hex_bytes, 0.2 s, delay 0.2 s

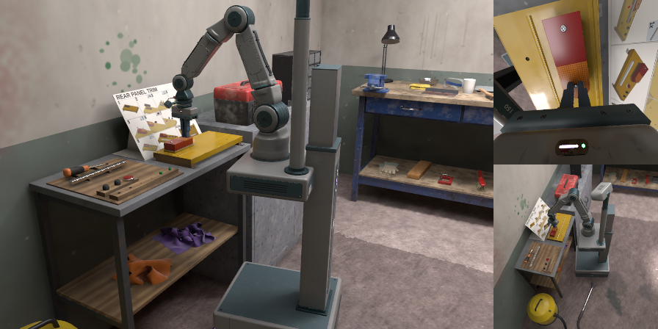R -263 492 1807, 0 100 0, -82 0 58, 8. Base. Camera 1433, 0 33 94, 100 0 0

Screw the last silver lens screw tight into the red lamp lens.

8008008007FB800D59FFF800800800
